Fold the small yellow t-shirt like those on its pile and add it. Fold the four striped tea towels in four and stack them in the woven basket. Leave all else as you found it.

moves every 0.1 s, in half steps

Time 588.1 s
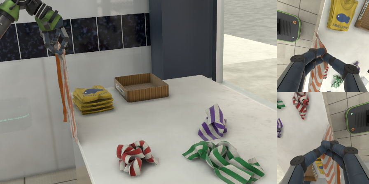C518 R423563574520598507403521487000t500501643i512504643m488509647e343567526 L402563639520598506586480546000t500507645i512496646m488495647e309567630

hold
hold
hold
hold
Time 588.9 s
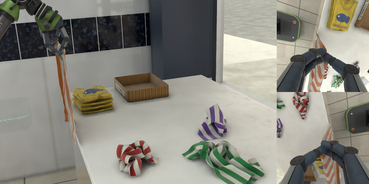C518 R423563574520598507403521487000t500501643i512504643m488509647e343567526 L402563639520598506586480546000t500507645i512496646m488495647e309567630

hold
hold
R484502494500500485500 L484502494509500489500
R470506490498498471500 L470506488517502479500
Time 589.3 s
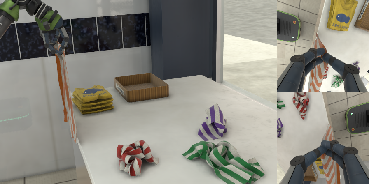C518 R423563574521597507403522487000t500501643i512504643m488509647e342567526 L402563639521598507586478546000t500507645i512496646m488495647e308567631

R454508486497498461500 L455508481524502468500
R447506482498496455500 L448506479528502465500
R447506482497496453500 L446506480529502463500
R451510483498496455500 L453510482528504465500
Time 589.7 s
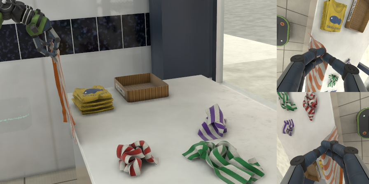C518 R416564572542591506410542485000t500501643i512504643m488509647e329565510 L395564637537591520581458542000t500507645i512496646m488495647e288565635

R465524487501496473500 L467524486
R479540491502498491500 L479540493504502491500
R491554496505500509500 L491556496493500504500
R496562499505500519500 L496564499484500511500
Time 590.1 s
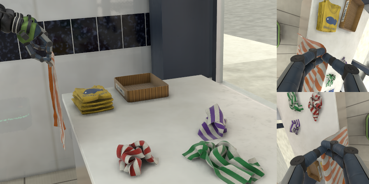C518 R412569570551586507415551484000t500501643i512505643m488509647e323561498 L391569635545586525577449538000t500507645i512496646m488495647e276561642

R498566499507502523500 L496566499481500514500
R497568497507502525500 L494566500480498516500
R497566497507502523500 L496564499480498516500
R501562498505502524500 L501560502482498516500
